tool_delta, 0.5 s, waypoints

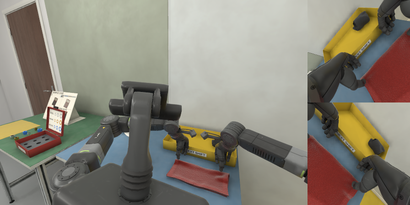R 298 477 567, -4 99 -13, 24 14 96, 44, tips 15 17 124, 21 77 126, 4 76 125, -13 77 122, -28 78 109. L 132 476 651, -9 99 -10, -64 -14 -76, 44, tips 15 -17 124, 21 -76 125, 4 -77 125, -13 -77 121, -27 -79 109. Base. Camera 523, -1 27 96, 100 3 0

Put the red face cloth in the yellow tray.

R553471471488495440501t500500499i500500501m500500500r500500500l500500500 L443577449512500503501t500501500i500499500m500500500r499500500l500500500 B500500500
